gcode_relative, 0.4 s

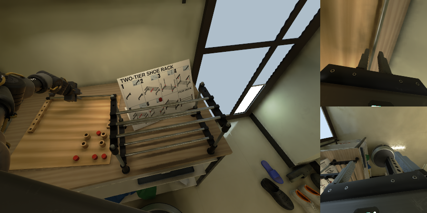R 382 -419 395, 0 0 -100, -84 -54 0, 110. L 646 665 56, 50 14 -85, 82 24 52, 24. Head 13 49. Camera 125 17 706, 64 14 -76, 22 -98 0

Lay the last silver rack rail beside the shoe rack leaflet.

T2 G91 G1 X10.6 Y2.5 Z-18.2
